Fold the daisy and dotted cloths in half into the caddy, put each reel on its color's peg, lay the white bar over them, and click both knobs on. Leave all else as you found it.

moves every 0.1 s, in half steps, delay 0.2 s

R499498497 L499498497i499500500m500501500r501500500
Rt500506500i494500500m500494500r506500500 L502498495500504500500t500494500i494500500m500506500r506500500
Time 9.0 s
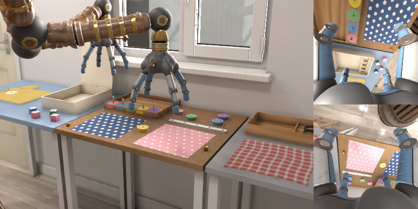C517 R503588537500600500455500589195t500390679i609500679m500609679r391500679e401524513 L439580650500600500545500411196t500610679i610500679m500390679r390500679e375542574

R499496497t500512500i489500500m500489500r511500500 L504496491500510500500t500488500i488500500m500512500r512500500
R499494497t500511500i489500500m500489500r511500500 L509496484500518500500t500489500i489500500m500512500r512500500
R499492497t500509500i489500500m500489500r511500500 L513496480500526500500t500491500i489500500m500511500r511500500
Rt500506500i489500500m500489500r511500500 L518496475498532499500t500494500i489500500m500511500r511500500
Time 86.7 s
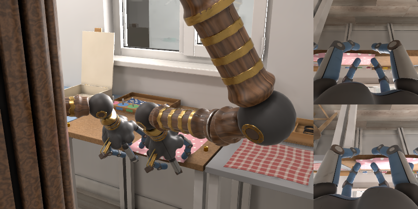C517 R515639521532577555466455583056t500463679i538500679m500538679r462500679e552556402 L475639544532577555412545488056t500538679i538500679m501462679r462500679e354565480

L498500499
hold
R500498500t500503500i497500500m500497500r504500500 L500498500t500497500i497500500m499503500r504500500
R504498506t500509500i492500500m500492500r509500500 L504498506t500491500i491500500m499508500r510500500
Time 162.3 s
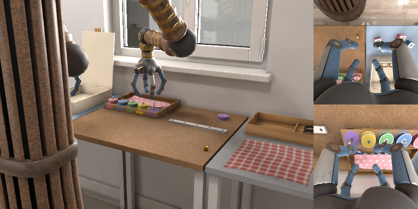C517 R499613654503600505474496596076t500453679i547499679m500548679r453500679e526539550 L392602619500600500403500474070t500545679i545500678m500455679r455500679e430548523

R595498468503502499500
R597500469502500496500
R595500468
R595498468501500498500e535494461
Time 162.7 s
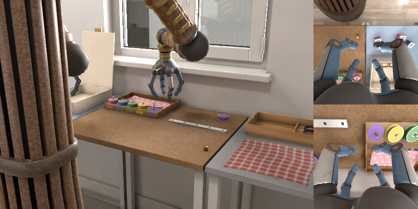C517 R517613648503600507474494596076t500453679i547499679m500548679r453500679e534540539 L392602619500600500403500474070t500545679i545500678m500455679r455500679e430548523

R595498468503500499500e535492461
R597498469503500497500e530492463
R595498468e527492468
R595498468502500496500e526490470
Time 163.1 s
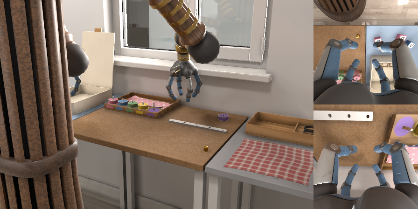C517 R542613640504599509474492596076t500453679i547499679m500548679r453500679e541539529 L392602619500600500403500474070t500545679i545500678m500455679r455500679e430548523

R595498468e526488472
R595498468503502499500e525486474
R593506469503502499500
R589518472502500496500
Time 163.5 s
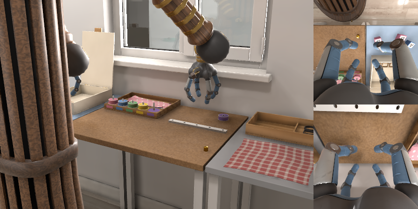C517 R561613634505599510474492596076t500453679i547499679m500548679r453500679e547537522 L392602619500600500403500474070t500545679i545500678m500455679r455500679e430548523

R570540481502500496500
R546558490
R519552496
R503532499
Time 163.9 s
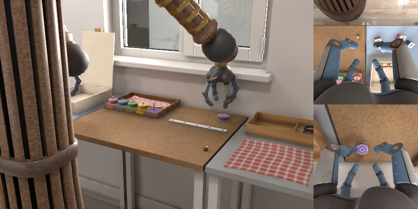C517 R578620629506599512474490596076t500453679i547499679m500548679r453500679e548536521 L392602619500600500403500474070t500545679i545500678m500455679r455500679e430548523

R497514501
R496508500
hold
R496502500
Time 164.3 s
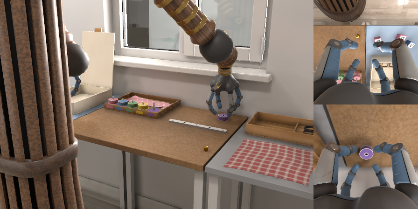C517 R580627629507599512474490596076t500453679i547499679m500548679r453500679e547537522 L392602619500600500403500474070t500545679i545500678m500455679r455500679e430548523

hold
hold
hold
hold
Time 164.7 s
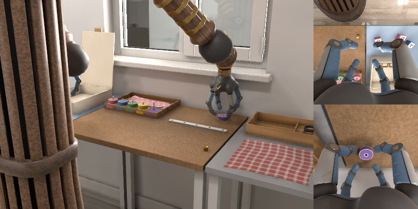C517 R580628629507599512474490596076t500453679i547499679m500548679r453500679e546537522 L392602619500600500403500474070t500545679i545500678m500455679r455500679e430548523

hold
R496496500
hold
R496498500
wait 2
R498504499t500502500i499501500m500498500r502500500
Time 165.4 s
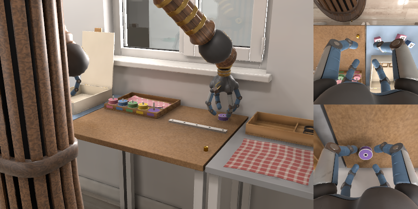C517 R580628629507599512474490596076t500453679i547499679m500548679r453500679e546537522 L392602619500600500403500474070t500545679i545500678m500455679r455500679e430548523

R498514499t500505500i496501500m500495500r504500500
R496520498r504500500
R496522498t500505500i496500500m500495500r504500500e498498510
R498520499t500505500i496500500m500495500r504500500
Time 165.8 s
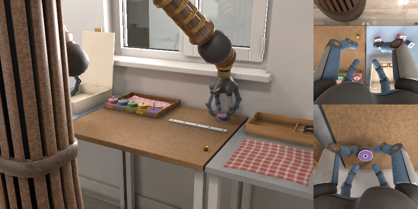C517 R580632629507599512474490596067t500457679i544500678m500544679r456500679e545538523 L392602619500600500403500474070t500545679i545500678m500455679r455500679e430548523

R499516497i496500500m500495500r504500500
R496508498t500504500i496500500m500495500r504500500
Rt500504500i496499500m500495500r504500500
R497504501t500504500i496499500m500495500r504500500
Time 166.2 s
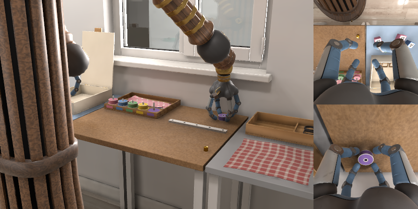C517 R580634629507599512474491596058t500461679i542501679m500539679r460500679e545538524 L392602619500600500403500474070t500545679i545500678m500455679r455500679e430548523

R497506501t500505500i495499500m500495500r504500500
Rt500505500i496499500m500495500r504500500
Rt500505500i496499500m500495500r504500500
Rt500506500i495500500m500495500r504500500
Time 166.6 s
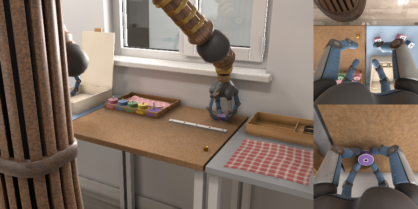C517 R580634629507599511474492596050t500464679i537500679m500533679r464500679e545538525 L392602619500600500403500474070t500545679i545500678m500455679r455500679e430548523

Rm500495500r504500500
R496502505t500502499i495500500m500500499r505500500
R496490505i495500500m500500499r499500500
R497470503t500506498i497500499m500494498r504500498
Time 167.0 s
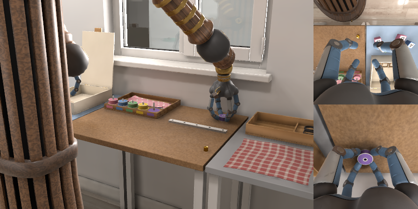C517 R580634629507599510474492596046t500465680i533500679m500531680r467500679e545537525 L392602619500600500403500474070t500545679i545500678m500455679r455500679e430548523

R497438497t500510496i490500495m500486495r511500495
R490416493t500514495i484500492m500480492r518500492
R471416496t500514494i483500492m500480491r519500492e517490481
R447430501e509494489
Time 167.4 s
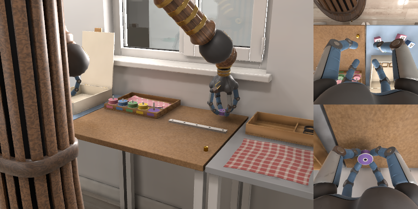C517 R579623629507599512474490596043t500467679i531500679m500530679r468500679e548537520 L392602619500600500403500474070t500545679i545500678m500455679r455500679e430548523

R423460510e494506499
R407486513i483500492m499481491r517500492e481516509
R397498516e475520513
R397498516e473518516
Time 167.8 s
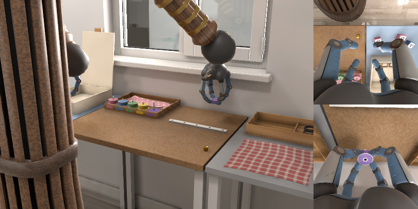C517 R561614631507599512474490596043t500467679i531500678m501529679r469500678e547539518 L392602619500600500403500474070t500545679i545500678m500455679r455500679e430548523

R399498515e472518518
R398500514e471516520
R399498515e472514523
R397498516e472514525
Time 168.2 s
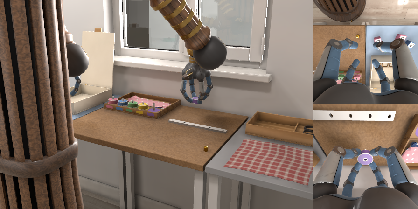C517 R543614634507599512474490596043t500467679i531500678m501529679r469500678e541543521 L392602619500600500403500474070t500545679i545500678m500455679r455500679e430548523

R399498515e471514526
R399498515e470510528
R399498515e468508532
R399498515e468508534
